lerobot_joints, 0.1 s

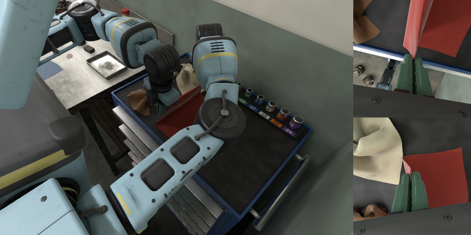R joints 101 6 -80 57 79 -87 50, 608 -21 246, 17 9 -98, 1 -100 -8, 3. L joints 110 7 -92 96 97 -94 88, 390 -24 246, 0 10 -100, -1 -100 -10, 2. Torso joints 496. Base. Camera 117 -381 761, 44 45 -78, 73 -69 1
{"right_j1.pos": 101.5, "right_j2.pos": 5.8, "right_j3.pos": -80.4, "right_j4.pos": 56.9, "right_j5.pos": 79.4, "right_j6.pos": -87.2, "right_j7.pos": 50.0, "right_grip.pos": 2, "left_j1.pos": 110.2, "left_j2.pos": 7.0, "left_j3.pos": -92.1, "left_j4.pos": 96.3, "left_j5.pos": 96.7, "left_j6.pos": -93.5, "left_j7.pos": 88.2, "left_grip.pos": 2, "t1.pos": 495.7, "forward.pos": 0.0, "left.pos": 0.0, "turn_left.pos": 0.0}

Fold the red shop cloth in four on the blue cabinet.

{"right_j1.pos": 99.2, "right_j2.pos": 9.1, "right_j3.pos": -78.8, "right_j4.pos": 57.7, "right_j5.pos": 80.9, "right_j6.pos": -86.2, "right_j7.pos": 47.2, "right_grip.pos": 2, "left_j1.pos": 109.1, "left_j2.pos": 1.9, "left_j3.pos": -93.8, "left_j4.pos": 91.4, "left_j5.pos": 95.8, "left_j6.pos": -94.4, "left_j7.pos": 88.2, "left_grip.pos": 0, "t1.pos": 495.8, "forward.pos": 0.0, "left.pos": -0.1, "turn_left.pos": 0.0}
